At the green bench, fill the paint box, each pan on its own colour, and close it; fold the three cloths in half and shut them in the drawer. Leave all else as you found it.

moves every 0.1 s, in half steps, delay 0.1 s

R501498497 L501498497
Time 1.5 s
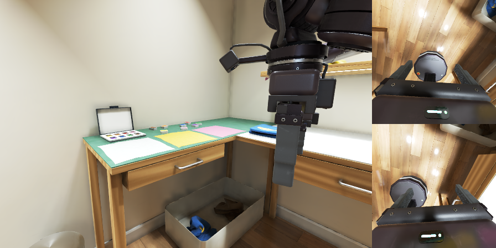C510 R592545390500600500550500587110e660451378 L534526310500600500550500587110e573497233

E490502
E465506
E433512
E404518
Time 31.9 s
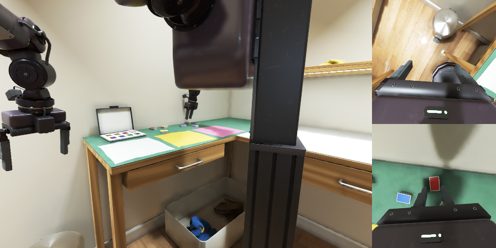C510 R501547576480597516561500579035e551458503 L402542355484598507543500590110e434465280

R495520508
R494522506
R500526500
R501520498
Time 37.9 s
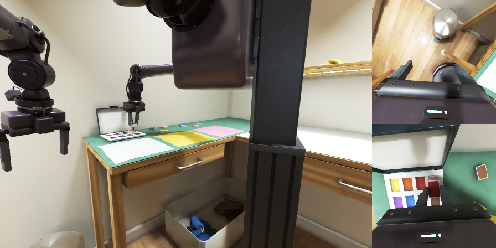C510 R419543490483597519572500569029e504463494 L402542355484598508543500590110e434465280

R462526481
R476520489
R489510495
R498502499
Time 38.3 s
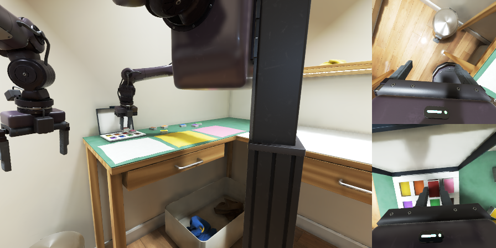C510 R411548486482597519573500569029e494465488 L402542355484598508543500590110e434465280

hold
hold
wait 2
R505498503
hold
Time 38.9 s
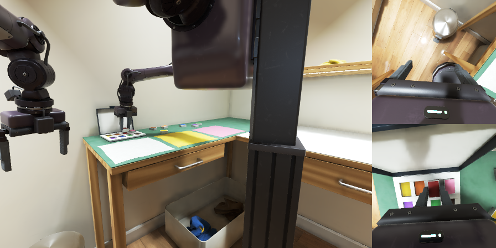C510 R410549486482597519573500569029e494466487 L402542355484598508543500590110e434465280

hold
hold
R501506498
R499510497
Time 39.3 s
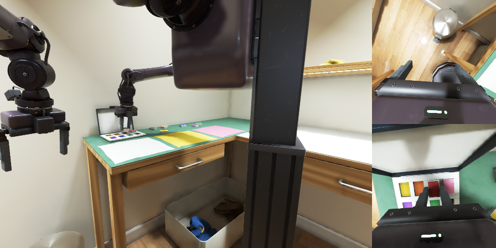C510 R411549486482597519573500569029e494466487 L402542355484598508543500590110e434465280

R501510498503498499500
R503508499
R503506499500500500500
R503504499
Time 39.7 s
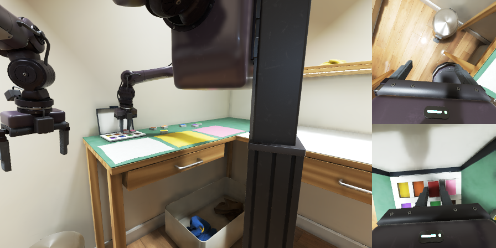C510 R410551486482596520572499569029e493467487 L402542355484598508543500590110e434465280

R503506499
R503506499
R503506499
R503506499
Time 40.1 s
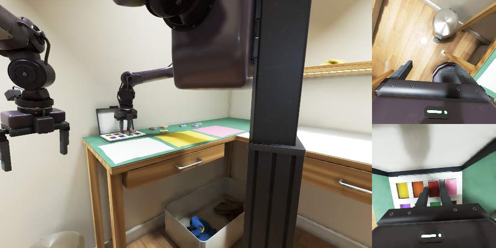C510 R410553486482597519572499569029e493467486 L402542355484598508543500590110e434465280

hold
hold
R502500501500500500510
R502500501500500500506
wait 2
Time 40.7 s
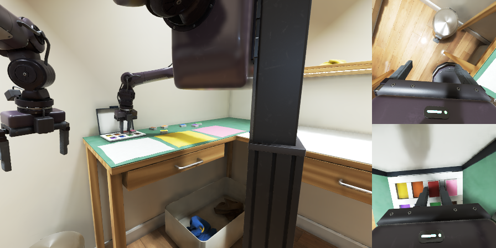C510 R410553486483597519572499569033e493468486 L402542355484598508543500590110e434465280

hold
R504500500
hold
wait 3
R503484499
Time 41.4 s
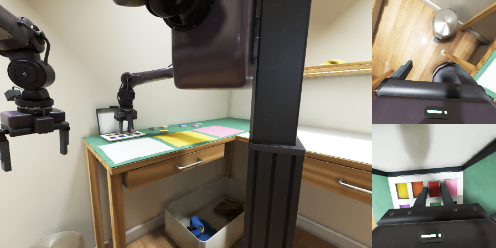C510 R410553486482597519572499569035e493468486 L402542355484598508543500590110e434465280

R504468500
R505454503500498500500
R510452506500492500500e505474510
R519466515501482498500
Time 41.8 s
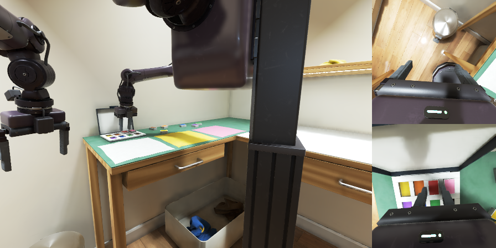C510 R411548486482597519572499570035e494466487 L402542355484598508543500590110e434465280

R530484524502472497500
R536494530500466496500
R537496531500464496500
R540498530502464497500
